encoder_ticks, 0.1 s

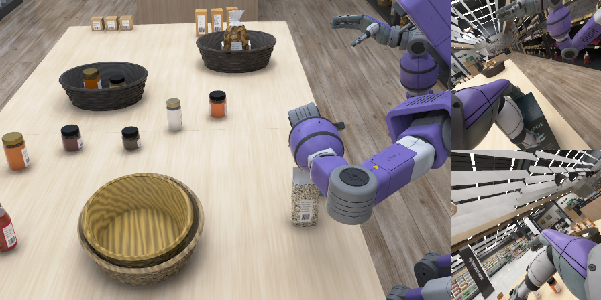R joints 76 18 -7 139 32 -75 87, 509 -61 1185, 44 89 -11, 86 -38 34, 96, tips 15 -12 123, 21 106 124, 4 106 125, -13 107 122. L joints 7 87 31 131 112 -52 -14, 391 208 927, -5 -24 -97, -63 76 -16, 66, tips 16 -7 124, 21 -88 125, 4 -88 125, -12 -87 122. Torso joints 317. Camera -332 1287 1689, 61 -61 -51, -71 -70 -2
2917,2254,1964,3633,2417,1199,3034,96,15,-12,123,21,106,124,4,106,125,-13,107,122,2130,3042,2400,3541,3320,1459,1889,66,16,-7,124,21,-88,125,4,-88,125,-12,-87,122,317

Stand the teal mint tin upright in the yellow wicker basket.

2916,2254,1964,3634,2417,1199,3034,96,15,-12,123,21,106,124,4,106,125,-13,107,122,2133,3043,2403,3539,3326,1455,1889,51,17,-31,122,21,-75,125,4,-80,125,-12,-84,122,317
